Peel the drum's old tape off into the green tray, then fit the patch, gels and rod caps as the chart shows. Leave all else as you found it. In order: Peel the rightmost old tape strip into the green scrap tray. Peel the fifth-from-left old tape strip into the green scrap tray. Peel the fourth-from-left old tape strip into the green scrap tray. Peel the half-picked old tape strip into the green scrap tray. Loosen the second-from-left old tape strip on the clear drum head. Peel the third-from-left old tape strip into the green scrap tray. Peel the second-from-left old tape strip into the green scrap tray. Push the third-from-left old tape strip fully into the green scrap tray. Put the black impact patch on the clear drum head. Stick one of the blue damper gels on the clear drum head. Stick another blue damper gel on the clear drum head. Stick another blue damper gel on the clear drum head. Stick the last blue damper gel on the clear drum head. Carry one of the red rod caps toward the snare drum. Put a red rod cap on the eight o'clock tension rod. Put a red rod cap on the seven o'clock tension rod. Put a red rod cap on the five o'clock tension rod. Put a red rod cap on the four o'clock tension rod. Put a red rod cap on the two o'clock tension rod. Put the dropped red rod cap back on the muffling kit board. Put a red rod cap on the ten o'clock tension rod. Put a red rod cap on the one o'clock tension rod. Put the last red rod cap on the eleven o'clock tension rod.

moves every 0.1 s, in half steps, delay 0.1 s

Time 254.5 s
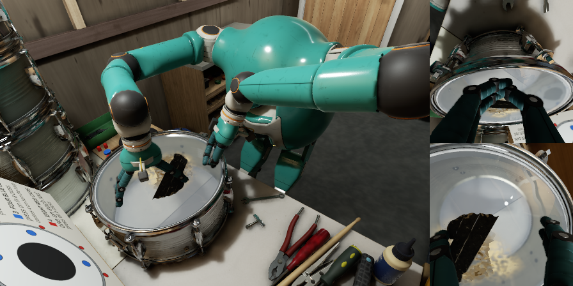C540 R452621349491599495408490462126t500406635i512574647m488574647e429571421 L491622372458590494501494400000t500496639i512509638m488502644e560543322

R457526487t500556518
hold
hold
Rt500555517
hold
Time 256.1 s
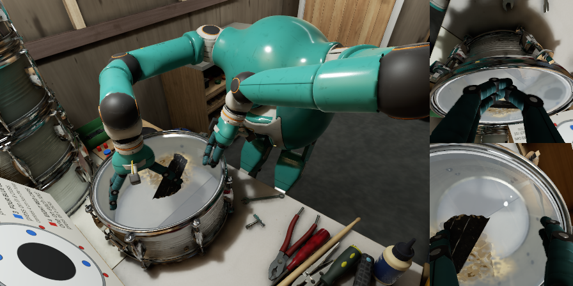C540 R449621347493600495408492462126t500407635i512574647m488574647e429571421 L491622373457590494501494400000t500496640i512509638m488503644e560544322

R454530490
hold
hold
Rt500557517
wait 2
R458528491
R458522491
R461512492
R461504492
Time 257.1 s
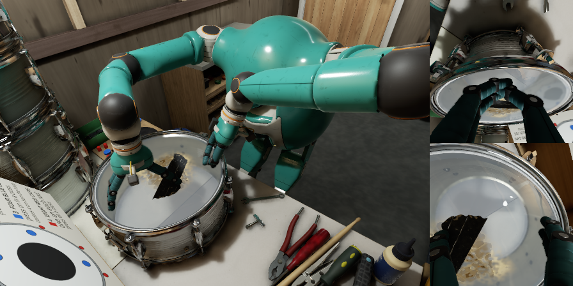C540 R448621347492600495408491462126t500407635i512574647m488574647e429571421 L491622373457590494501494400000t500496640i512509638m488503644e560543322

R467500493
R474500495
R478496496
R482492495t500527504
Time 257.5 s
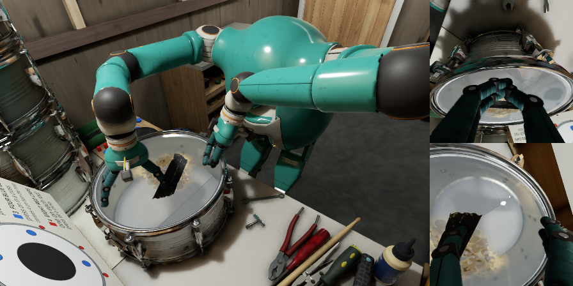C540 R445618347489599495408488464123t500434648i512574647m488574647e429569421 L491622372458591494501494400000t500496639i512509638m488503644e560543322

R488488495t500514502
R495480495t500500501 L503534495
R497480497t500491499
R497488497t500485498
